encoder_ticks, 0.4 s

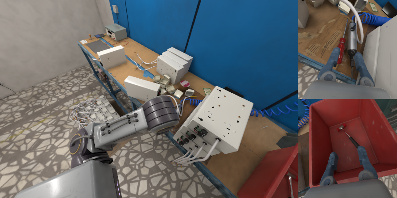R joints 112 -4 -49 55 -44 3 -156, 645 -314 225, 74 7 -67, 11 -99 2, 50. L joints 123 -11 -4 121 24 40 -123, 440 303 96, 71 34 -62, 55 -82 18, 36. Torso joints 553. Base. Head 67 53. Camera 189 68 712, 24 55 -80, 92 -40 0
3319,2005,1493,2672,1542,2076,276,50,3445,1925,1998,3425,2316,2502,654,36,553,0,0,2048,2805,2654

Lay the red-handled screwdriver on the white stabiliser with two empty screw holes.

3318,2005,1493,2672,1542,2077,275,50,3396,1930,2030,3402,2400,2511,682,36,553,0,0,2048,2805,2654
